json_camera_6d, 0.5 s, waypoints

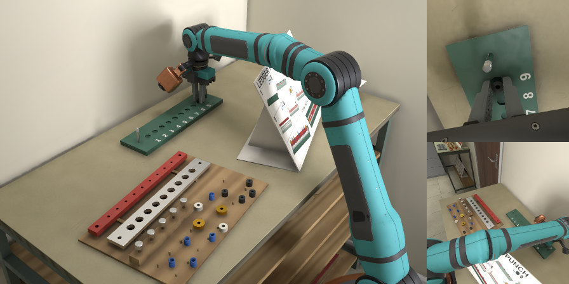R -51 -155 1762, 0 83 55, 81 32 -48, 17. Base. Camera 878, 0 -83 -55
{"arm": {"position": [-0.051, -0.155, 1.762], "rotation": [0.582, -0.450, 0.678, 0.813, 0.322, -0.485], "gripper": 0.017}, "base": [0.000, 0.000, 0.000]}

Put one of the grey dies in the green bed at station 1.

{"arm": {"position": [-0.051, -0.152, 1.764], "rotation": [0.582, -0.443, 0.682, 0.813, 0.318, -0.487], "gripper": 0.000}, "base": [0.000, 0.000, 0.000]}
